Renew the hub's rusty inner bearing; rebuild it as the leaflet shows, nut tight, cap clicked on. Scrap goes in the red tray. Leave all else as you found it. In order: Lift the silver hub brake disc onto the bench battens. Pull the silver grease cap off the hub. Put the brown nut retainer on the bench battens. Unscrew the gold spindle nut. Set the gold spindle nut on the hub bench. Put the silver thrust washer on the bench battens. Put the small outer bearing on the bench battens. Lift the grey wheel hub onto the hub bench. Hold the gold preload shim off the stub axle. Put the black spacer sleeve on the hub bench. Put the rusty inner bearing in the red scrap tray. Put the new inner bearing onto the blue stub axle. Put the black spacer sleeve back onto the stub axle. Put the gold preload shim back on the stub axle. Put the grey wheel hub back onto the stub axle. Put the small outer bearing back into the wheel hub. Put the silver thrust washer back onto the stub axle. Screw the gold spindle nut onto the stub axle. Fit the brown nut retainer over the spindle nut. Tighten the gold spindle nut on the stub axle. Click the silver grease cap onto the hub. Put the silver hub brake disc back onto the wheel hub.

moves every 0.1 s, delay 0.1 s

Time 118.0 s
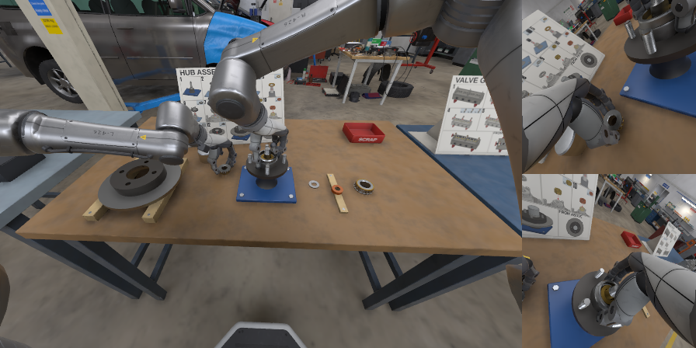C542 R505575351500600500572500569058t512510634i526584635m507584636r489544571e562489312 L467597367500600500440500420040t514479634i527422636m507423635r489454560e375531304

Rt505547487i498479495m499479493r500500497 Lt499505500i499494500r500503507
Rt508561475i497469490m499470488r500500497 Lt500501500r500502507
Rt507559476r500500497 Lr500501506
Rt508561474i497466489m499467487r500500497 Lr500500504
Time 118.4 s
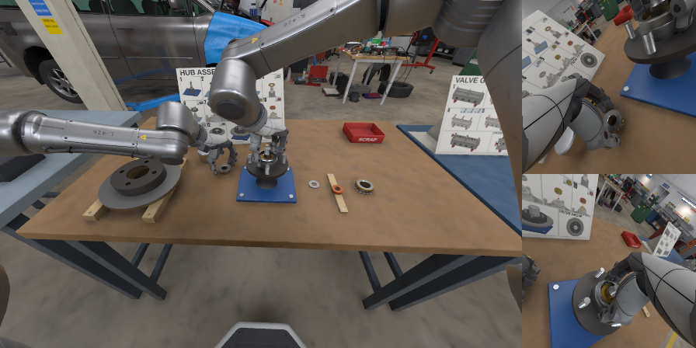C542 R505575351500600500572500569053t513514634i526583635m507584635r489544568e562489312 L467597367500600500440500420052t513484634i526416636m507416635r489457568e375531304

Rt508560474r500500497 Lm499500500
Rt508561474r500500497
Rt508561474i495467490r500501497
Rt508561474r500501497
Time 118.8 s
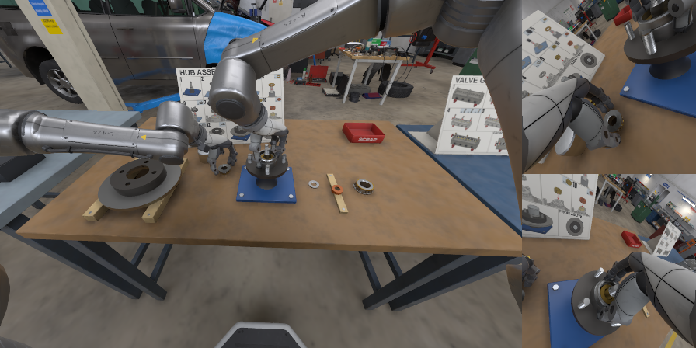C542 R505575351500600499572500569053t513514634i528582635m508583635r489544564e562489312 L467597367500600500440500420052t513483634i526416636m507416635r489457571e375531304

Rt508561474r500501497
Rt508561473r500501498
Rt508561473r500501498
Rt508561473r500502499
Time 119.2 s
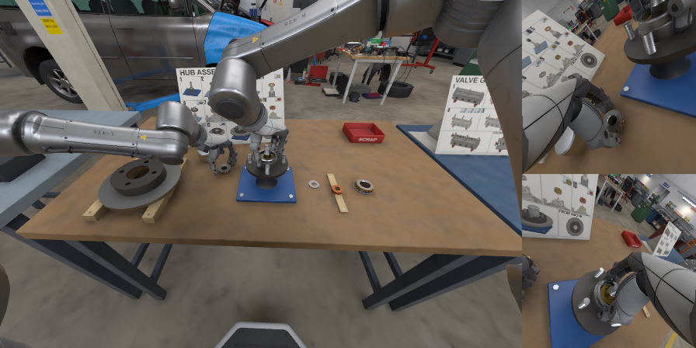C542 R505575351500600499572500569053t513514634i527582635m508583635r489546561e562489312 L467597367500600500440500420052t513483634i526416636m506416635r489457571e375531304

Rt508561473
Rt508561473
Rt508561473
Rt508561473
R500497499t508561473 L501497499t500498500i500502500m500502500
R500487499t509561473 L501491499t500496500
R500475499t509561473 L501483499t501482497i499509498m500508498r500500498
R501463499t509561473 L502470498500500500500t500498500i500502500m500502500r500500501
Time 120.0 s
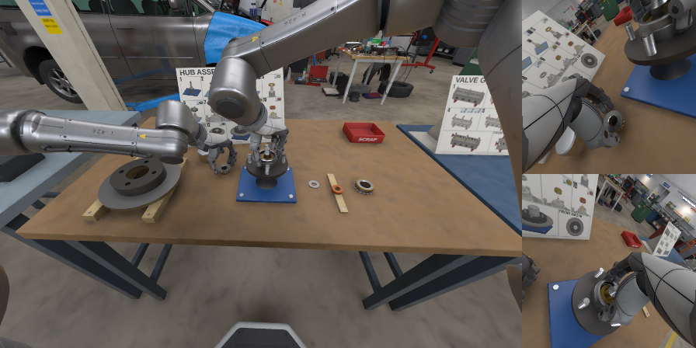C542 R505575351500600499572501569053t513514634i527582635m508583635r489547560e562489311 L467596367500600500440500420049t513482634i526417636m506417635r489457571e375530304

R501453498t509561473m498468487e504483487 L504458496t500491498i500506499m500506499r500500499
R501453498t509561473e503484486 L508453495t499507501i501497501m500497501r500500501
R503457499t509561473e504487488 L512454494t499505501e509474499
R515464507t509561473e513492491 L517457492r500500501e512475501
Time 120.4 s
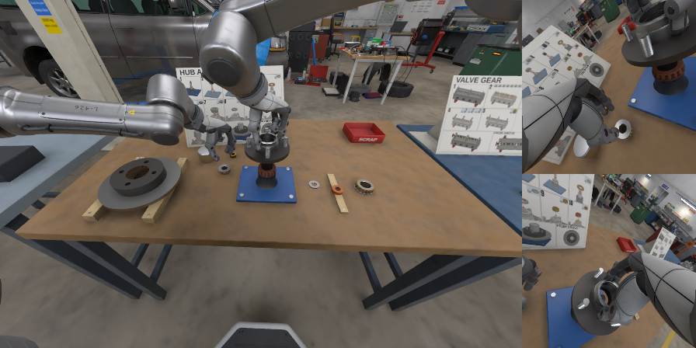C542 R505559351500600500572500569053t513514634i528582635m509583635r489547560e564482306 L469581366500600500440500420035t515473633i526422635m506422635r489457570e376521302

R529469515t509562473e523495493 L522459490i500499500
R544480523t509562473e532501496 L529464487
R553490528t509562473e537507498 L534469485
R557499531t510562473e538511499 L538477483
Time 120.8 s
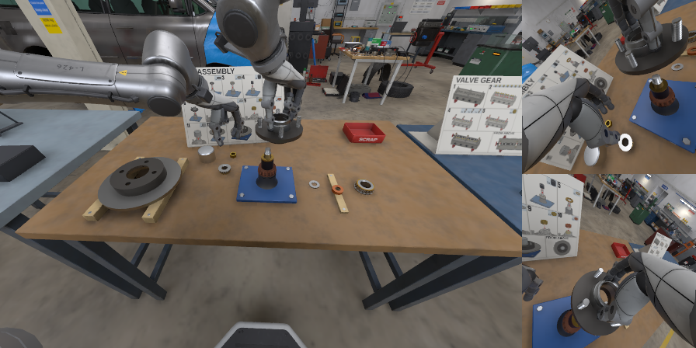C542 R515549357500600499572500569053t513514634i528582635m509583635r489547560e574480303 L477565363500600500440500420044t514480634i526419635m506419635r489457571e382511303

R556504531t510562473e536513499 L540483481
R553512529t510562473e532516501 L541489480
R550520527t510562473e529519503 L540495480
R544532523t510562472e524523507 L535507483
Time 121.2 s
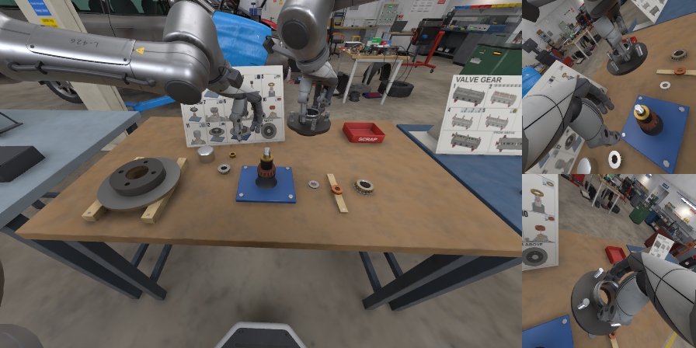C542 R538552370500600499572501569053t513514634i528582635m509583635r489547560e589485302 L493557355500600500441500420045t514480634i526419635m506419635r489457571e392505308

R535542519t510562472e518525510 L526519487
R524551513t510562472e511526514 L513526492
R515552508t510562472e505525515 L503528496
R506545503t510562472e500522515 L499527498
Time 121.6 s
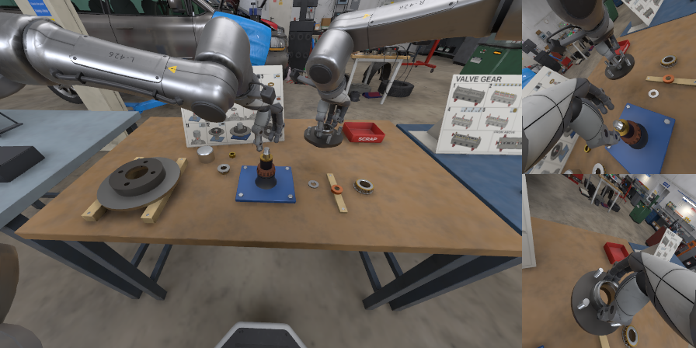C542 R553571379500600499573501569053t513514634i528582636m509583635r489547560e597495305 L504564350499600500441499420045t514480634i526419635m506419635r489457571e400506314

R501534500t511562472e497519513 L498523498
R499521498t508562473i495468490e496513510 L498512498
R499512497t508562473e496509507 L499504498
R498502498t508562473e497505504
